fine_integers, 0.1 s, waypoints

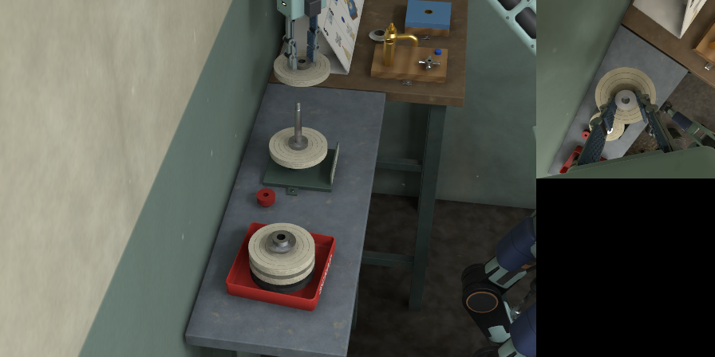R 596 -282 1045, 0 0 -100, -78 -62 0, 42. Base. Camera 530 1445 2164, 7 -76 -65, -100 -6 -3
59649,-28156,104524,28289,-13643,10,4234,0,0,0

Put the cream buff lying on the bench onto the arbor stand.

59390,-24165,107524,28282,-13663,-21,2828,-5,5,0
